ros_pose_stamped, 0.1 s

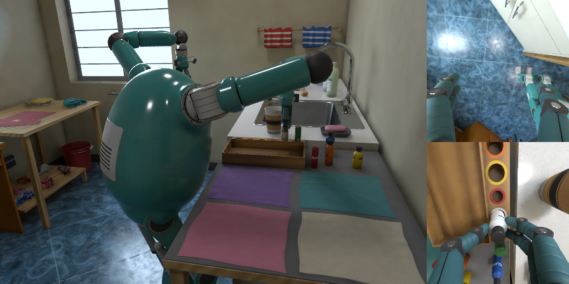R 461 -142 105, 0 1 -100, 73 68 0, 21, tips 0 -21 145, 12 19 146, -12 15 147. L 319 455 206, 0 0 -100, 0 -100 0, 126, tips 0 75 145, 12 -74 147, -12 -74 147. Base. Camera -469 -1082 524, 49 80 -35, 84 -54 -4
right_pose: {position: {x: 0.4608, y: -0.1420, z: 0.1046}, orientation: {x: -0.397, y: -0.918, z: -0.002, w: 0.003}}
right_gripper: {position: 0.0211}
right_thumb: {thumb_x: 0.0000, thumb_y: -0.0209, thumb_z: 0.1454}
right_index: {index_x: 0.0115, index_y: 0.0194, index_z: 0.1462}
right_middle: {middle_x: -0.0115, middle_y: 0.0153, middle_z: 0.1467}
left_pose: {position: {x: 0.3187, y: 0.4545, z: 0.2060}, orientation: {x: 1.000, y: 0.000, z: 0.000, w: 0.000}}
left_gripper: {position: 0.1261}
left_thumb: {thumb_x: 0.0000, thumb_y: 0.0751, thumb_z: 0.1454}
left_index: {index_x: 0.0115, index_y: -0.0741, index_z: 0.1465}
left_middle: {middle_x: -0.0115, middle_y: -0.0741, middle_z: 0.1465}
base: {forward: 0.0000, left: 0.0000, turn_left: 0.000}

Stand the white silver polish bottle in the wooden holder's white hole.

right_pose: {position: {x: 0.4629, y: -0.1422, z: 0.1031}, orientation: {x: -0.397, y: -0.918, z: -0.002, w: 0.002}}
right_gripper: {position: 0.0059}
right_thumb: {thumb_x: 0.0000, thumb_y: -0.0136, thumb_z: 0.1430}
right_index: {index_x: 0.0115, index_y: 0.0132, index_z: 0.1443}
right_middle: {middle_x: -0.0115, middle_y: 0.0096, middle_z: 0.1448}
left_pose: {position: {x: 0.3187, y: 0.4544, z: 0.2056}, orientation: {x: 1.000, y: 0.000, z: 0.000, w: 0.000}}
base: {forward: -0.0001, left: 0.0000, turn_left: 0.000}
